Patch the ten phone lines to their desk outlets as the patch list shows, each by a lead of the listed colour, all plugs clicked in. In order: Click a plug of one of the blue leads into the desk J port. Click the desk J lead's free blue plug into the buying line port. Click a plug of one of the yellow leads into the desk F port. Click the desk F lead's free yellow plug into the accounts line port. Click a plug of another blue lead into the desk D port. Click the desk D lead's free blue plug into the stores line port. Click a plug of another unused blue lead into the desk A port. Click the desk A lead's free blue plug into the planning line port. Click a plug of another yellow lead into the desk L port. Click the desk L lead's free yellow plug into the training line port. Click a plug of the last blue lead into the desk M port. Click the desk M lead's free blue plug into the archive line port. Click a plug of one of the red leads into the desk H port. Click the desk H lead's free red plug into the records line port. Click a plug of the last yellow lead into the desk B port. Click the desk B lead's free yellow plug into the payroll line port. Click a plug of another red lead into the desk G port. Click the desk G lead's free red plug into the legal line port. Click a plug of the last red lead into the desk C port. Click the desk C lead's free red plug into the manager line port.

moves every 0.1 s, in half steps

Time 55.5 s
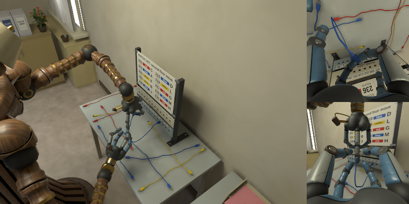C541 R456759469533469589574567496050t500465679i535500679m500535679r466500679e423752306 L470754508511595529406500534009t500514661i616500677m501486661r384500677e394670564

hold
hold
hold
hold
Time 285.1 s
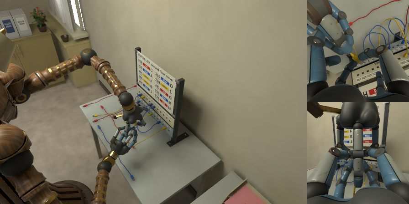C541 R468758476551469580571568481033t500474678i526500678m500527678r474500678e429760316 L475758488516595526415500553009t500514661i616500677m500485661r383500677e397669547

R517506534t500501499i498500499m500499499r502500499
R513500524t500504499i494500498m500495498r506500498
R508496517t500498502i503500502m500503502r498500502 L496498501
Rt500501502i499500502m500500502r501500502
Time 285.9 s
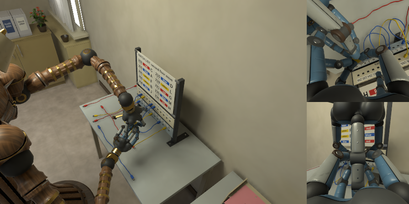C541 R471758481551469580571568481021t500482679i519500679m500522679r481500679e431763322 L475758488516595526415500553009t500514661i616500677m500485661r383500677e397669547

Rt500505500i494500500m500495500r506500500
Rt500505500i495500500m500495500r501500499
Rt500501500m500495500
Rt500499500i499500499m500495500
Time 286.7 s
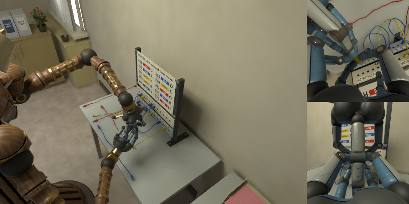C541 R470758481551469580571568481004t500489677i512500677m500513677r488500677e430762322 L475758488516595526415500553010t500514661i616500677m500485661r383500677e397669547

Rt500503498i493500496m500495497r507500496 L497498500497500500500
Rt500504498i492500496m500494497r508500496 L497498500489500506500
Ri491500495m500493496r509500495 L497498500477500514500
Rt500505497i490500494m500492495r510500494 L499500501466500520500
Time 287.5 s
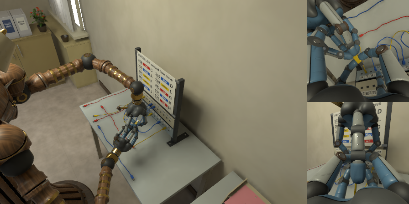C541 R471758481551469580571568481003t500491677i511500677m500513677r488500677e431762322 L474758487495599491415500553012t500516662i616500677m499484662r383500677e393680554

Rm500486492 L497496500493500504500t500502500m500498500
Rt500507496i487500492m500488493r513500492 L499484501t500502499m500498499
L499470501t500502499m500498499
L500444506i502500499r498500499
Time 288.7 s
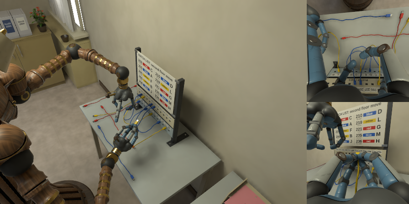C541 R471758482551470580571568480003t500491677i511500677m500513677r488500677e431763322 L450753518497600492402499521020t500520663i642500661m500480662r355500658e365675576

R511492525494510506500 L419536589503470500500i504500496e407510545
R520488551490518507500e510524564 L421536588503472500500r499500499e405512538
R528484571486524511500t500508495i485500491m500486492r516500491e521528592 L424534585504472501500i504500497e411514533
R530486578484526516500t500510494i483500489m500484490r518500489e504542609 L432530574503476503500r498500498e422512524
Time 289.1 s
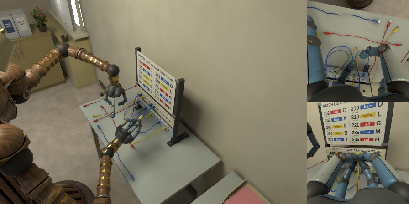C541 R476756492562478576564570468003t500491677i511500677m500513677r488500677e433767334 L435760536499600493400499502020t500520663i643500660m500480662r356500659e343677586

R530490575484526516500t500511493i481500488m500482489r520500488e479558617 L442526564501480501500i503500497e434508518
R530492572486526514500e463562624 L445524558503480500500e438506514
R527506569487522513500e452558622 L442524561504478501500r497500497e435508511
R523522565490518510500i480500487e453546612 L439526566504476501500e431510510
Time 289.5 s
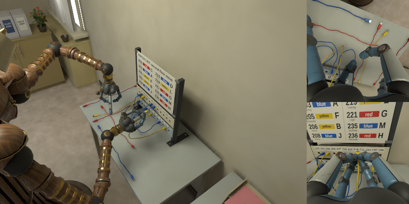C541 R485757510577494564548571449002t500491677i511500677m500512677r489499678e427779360 L421767553499600495401499483020t500520663i646500657m500480662r356500660e326679590

R521532558492516508500e476520595 L434530572503476500500e425512507
R523538551494512506500 L428532578503474500500e419510504
R524536538497508503500 L422534583504470501500e417514501
R527530527499504501500 L421534585504470501500e421516497
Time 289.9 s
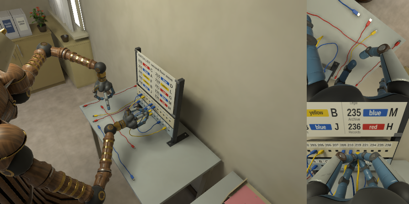C541 R490765521582500558541571442002t500491677i511500677m500512677r489499678e425782376 L405775572500600497407499462020t500520663i646500657m500480662r356500660e307681592

R525522520 L425532581503472500500e426512494
R523516514 L432530574503474500500
R514510508 L443524562504478501500
Rt500508496i486500492m500488493r514501492 L453520547504484501500
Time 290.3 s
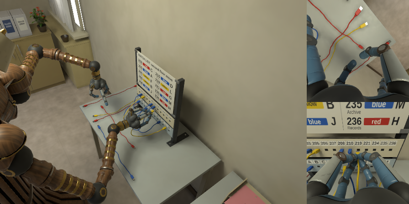C541 R494769524582500557541571442002t500491677i511500678m500512677r489499678e427780380 L391781588500600498416499446020t500520663i646500657m500480662r356500660e291684590

R503500497t500507496m500489493r513501492 L466512534503488500500
L477508523503492500500
R500498497m500488493r514500492 L489504511e500498500
L496500501
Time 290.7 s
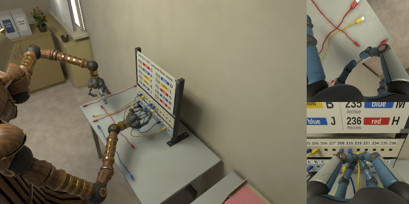C541 R495769524582500557541571442003t500491677i511500678m500513677r489500678e427780380 L387783593500600500419500442020t500520663i646500657m500480662r356500660e287685590

hold
hold
L499496499500498500500
hold
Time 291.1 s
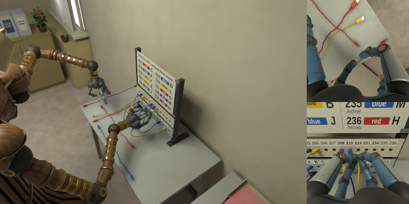C541 R495769524582500557541571442003t500491677i511500678m500513677r489499678e427780380 L387783593500600500419500441020t500520663i646500657m500480662r356500660e287684590

L499498496500500500500
hold
hold
R500498494 L500498494
R501498493 L501496493
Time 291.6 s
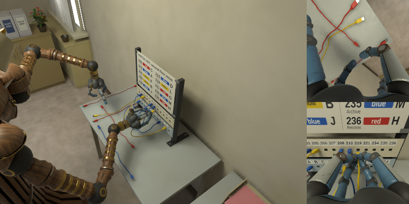C541 R495769524582500557541571442003t500491677i511500678m500513677r489499678e427780380 L388783592500600499419500442020t500520663i646500657m500480662r356500660e287684590

R500498494
hold
hold
hold
R503498500497502500500
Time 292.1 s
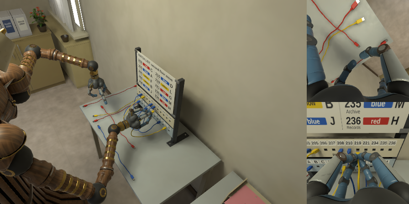C541 R495769524582500557541571442003t500491677i511500678m500513677r489499678e426780380 L388783592500600500419500442020t500520663i646500657m500480662r356500660e287684590

R507498504494504500500
R511498508492504500500
R511498511490504499500
R511496508493504499500
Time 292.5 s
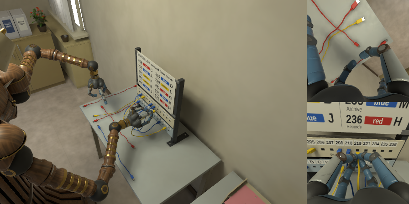C541 R497769526584503555539567437003t500491677i511500678m500513677r489499678e429777383 L388783592500600500419500442020t500520663i646500657m500480662r356500660e287684590

R510496504497502500500
R507496504
R507498504
R510498504
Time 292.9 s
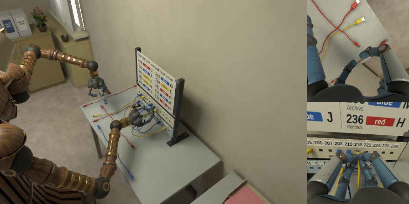C541 R499769527584504554539566436003t500491677i511500678m500513677r489499678e430776386 L388783592500600500419500442020t500520663i646500657m500480662r356500660e287684590

R510498504e514486511
R513498507t500508495i485500491m500487492r515501491
R517498508t500510494i483500489m500485490r517501489
R516498507t500511493i481500488m500483489r519500488
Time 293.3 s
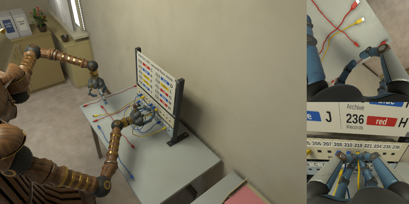C541 R501769529584504554539566436002t500491677i511500678m500513677r489500678e432774387 L388783592500600500419500442020t500520663i646500657m500480662r356500660e287684590

R517498508t500512493i480500487m500482488r520500487
R516498507
hold
R506500500m500481488
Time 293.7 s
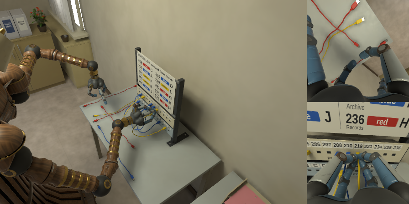C541 R502769529584504554539566435002t500491677i511501678m500513677r489500678e432774388 L388783592500600500419500442020t500520663i646500657m500480662r356500660e287684590

R503500497
hold
R501498499
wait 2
R500500497
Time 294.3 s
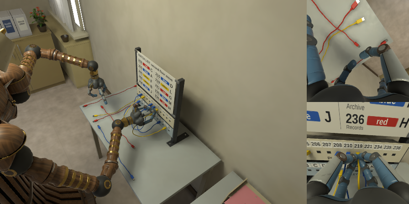C541 R502769529584504554539566436002t500491677i511501678m500513677r489500678e432774387 L388783592500600500419500442020t500520663i646500657m500480662r356500660e287684590

R497500494500500500500
hold
Rt500511493m500482488
Rt500505495i487500491m500488492r512500491
Rt500494499i501500497m500501498r499500497
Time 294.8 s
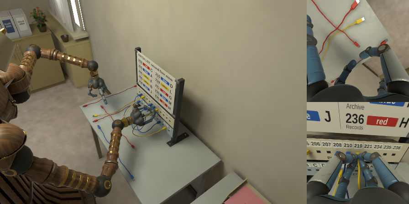C541 R502769529584504554539566435003t500490676i511500677m500512677r488499677e432774387 L388783592500600500419500442020t500520663i646500657m500480662r356500660e287684590

Rt500486502i511500501m500510502r489501501
Rt500486503i513500502m500512503r487501502
Ri511500503r487501504
Rt500497501i505500501m500504501r490500502
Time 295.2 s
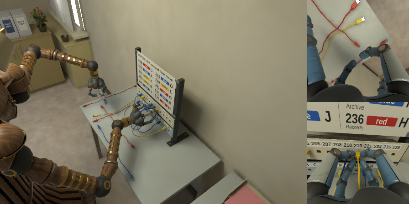C541 R502769529584504554539566435028t500476679i524500679m500523679r476500679e432775387 L388783592500600500419500442020t500520663i646500657m500480662r356500660e287684590

Ri501500500
Rt500501500r496500501
Rr498500501
Rr500500501
Rr501500500
Rr502500500
R497498497t500497500i503500500m500503500r499500499 L499496499
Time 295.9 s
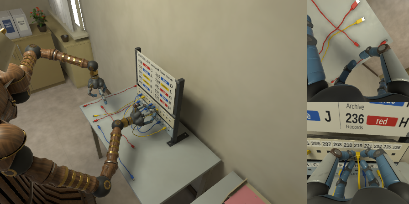C541 R502769529584504554539566435028t500476679i524500679m500524679r473500680e432775387 L388783592500600499419500442020t500520663i646500657m500480662r356500660e287684590

R489496489t500495500i504500500m500504500r497500499 L499484499
R476494479t500496500m500504500e494508486 L500466497499500501500
R456492467r497500500e484516476 L499436496497500506500
R445486456e475524469 L503410492497504506500
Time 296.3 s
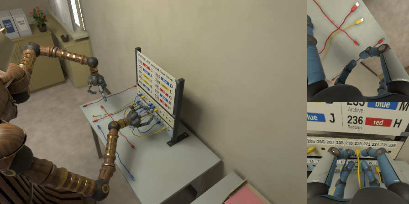C541 R494768524584504554539566435037t500472679i528500679m500528679r471500679e430777383 L388773592498600498419497442020t500520663i646500657m500480662r356500660e287680589

R443464455e480520472 L516404467494516506500
R446440458r501500500e490512479 L533414439492532508500
R443428458e493506484 L551452412490548510500
R439424450e492506483 L562490393486560508500
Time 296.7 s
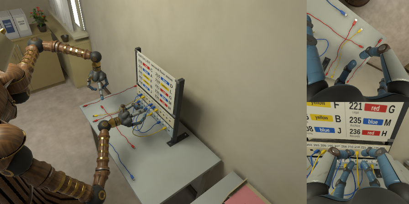C541 R483757516584504555539566436037t500472679i528500679m500528679r471500679e426781377 L394759580492600494408491462020t500520663i646500657m500480663r356500660e296671590

R431438434501500499500r501500500e479518465 L565508384484564507500
R431458417501498499500t500497500i503500500m500503500r498500500e469522443 L561510385484562504500
R462478414503496497500t500494500i507500500m500507500r494500500e500498421 L550508400487552501500
R499494419504496496500t500494500m500506500e544464405 L540504418490542501500
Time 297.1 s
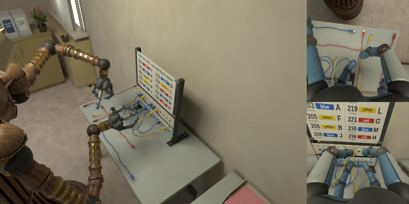C541 R470747498582502557541566438046t500467679i532500679m500532679r468500679e422783364 L407761554484598489402485512020t500520663i646500657m500480663r356500660e318676591

R518504422506494497500e562440398 L537504429490538501500
R527506422506494497500e562428393 L540506429489538500500
R533506419507494493500e534438390 L541506425489538497500
R534506418510492490500e500458387 L541506422490540496500
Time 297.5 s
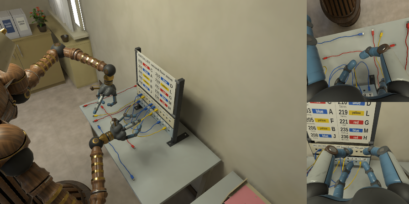C541 R476749481579495561548568444050t500465679i535500679m500535679r465500679e432770339 L416763538481597487410488541020t500520663i646500657m500480663r356500660e333680589

R534502412511492486500e476468385 L541506417490542496500
R537496407517492480500e472462387 L542506412490546493500
R541492405521490476500e463464395 L544506411490546493500
R538490411518490473500e453480414 L544506414493544493500
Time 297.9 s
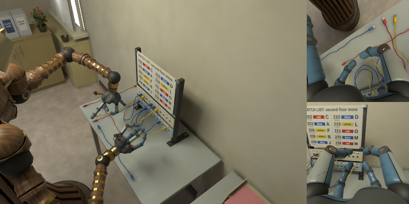C541 R482747464574478564559566454050t500465679i535500679m500535679r465500679e425763315 L424764521480597486427494568020t500520663i646500657m500480663r356500660e350685584

R535490417518490473500e456486434 L542506421493542490500
R535490417520490472500e476474448 L541506422494542489500
R540488409520490469500e501454453 L544506414494546489500
R545484401521490467500e521440462 L550508402496552487500
